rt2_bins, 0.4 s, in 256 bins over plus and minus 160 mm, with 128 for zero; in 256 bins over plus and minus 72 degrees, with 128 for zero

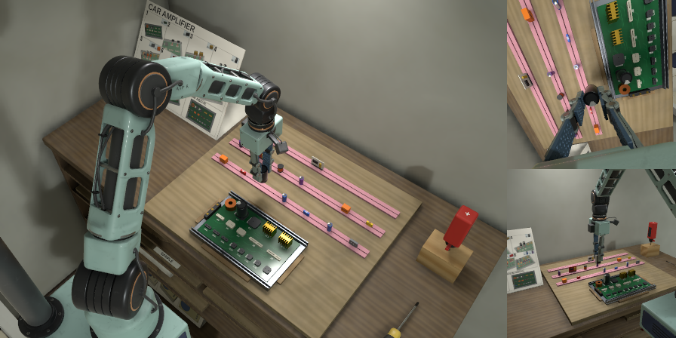R 538 55 146, 4 0 -100, -100 1 -4, 28. Base. Camera -132 -469 1170, 49 41 -77, 63 -77 0

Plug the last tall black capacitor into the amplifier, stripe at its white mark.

0 72 100 109 128 130 128 222 128 128 128
